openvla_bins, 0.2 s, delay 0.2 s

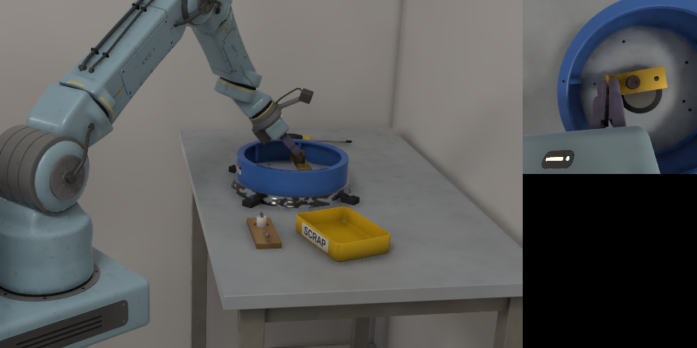R 73 -49 1829, 62 70 34, 16 31 -94, 2. Camera 609, 3 -95 -32

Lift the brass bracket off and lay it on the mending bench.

128 119 125 128 128 128 1
